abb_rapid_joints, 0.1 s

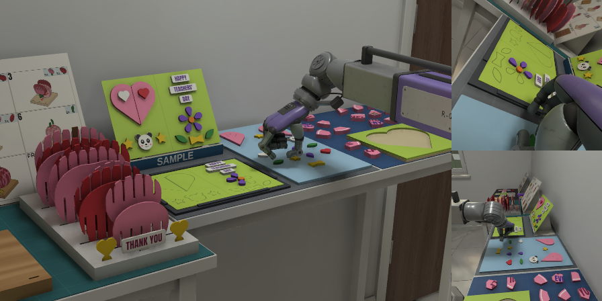R joints 22 89 143 37 -82 -82, 678 -128 22, 0 1 -100, 55 84 1, 10, tips 17 27 104, 18 68 105, 6 36 86, -8 31 78, -18 32 69. Torso joints 546. Base. Camera -221 1232 601, 58 -75 -33, -78 -62 2
MoveAbsJ [21.7,88.7,142.9,36.9,-82.0,-81.6], vmax, fine, tool0;
g_MoveTo 9.8;
Set_thumb [17.4,27.2,104.4];
Set_index [17.8,68.1,105.4];
Set_middle [6.2,36.0,86.0];
Set_ring [-8.4,31.3,78.0];
Set_little [-17.9,32.4,69.4];
Set_torso [546.2];
Set_base [0.0,0.0,0.0];

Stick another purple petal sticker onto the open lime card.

MoveAbsJ [25.9,88.8,177.0,36.9,-88.8,-90.4], vmax, fine, tool0;
g_MoveTo 9.7;
Set_thumb [17.3,27.3,104.4];
Set_index [17.7,67.8,105.8];
Set_middle [6.1,36.3,86.5];
Set_ring [-8.4,31.3,78.3];
Set_little [-17.8,32.7,70.8];
Set_base [0.1,0.2,0.0];
